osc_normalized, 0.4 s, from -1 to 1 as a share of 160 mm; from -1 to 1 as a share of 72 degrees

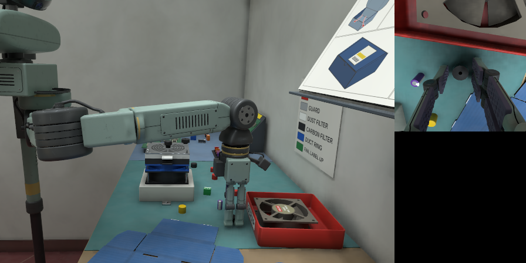R 727 -203 22, 0 0 -100, 8 -100 0, 38. Base. Camera 592 -880 366, 7 98 -21, 100 -6 3

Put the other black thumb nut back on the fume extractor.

[0.000, 0.000, -0.003, 0.000, 0.000, 0.000, 0.76, 0.000, 0.000, 0.000]
